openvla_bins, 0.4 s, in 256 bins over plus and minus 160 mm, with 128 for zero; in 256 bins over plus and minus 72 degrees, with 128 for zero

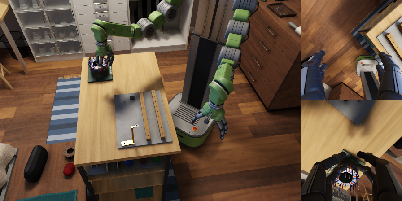R -279 -221 1432, -2 67 74, -70 52 -49, 26, tips 18 -21 146, 18 21 147, -18 20 147, -18 -20 147. L 269 120 1071, 0 68 74, -82 -43 39, 126, tips 18 74 147, 18 -74 147, -18 -74 147, -18 74 147. Base. Camera 1908, 0 -68 -74

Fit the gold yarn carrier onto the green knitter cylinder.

186 184 72 129 87 82 53 128 128 128 128 128 128 128 129 128 128 128 128 128 128 128 128 128 128 255 128 128 128 128 128 128 128 128 128 128 128 128 128 128 128
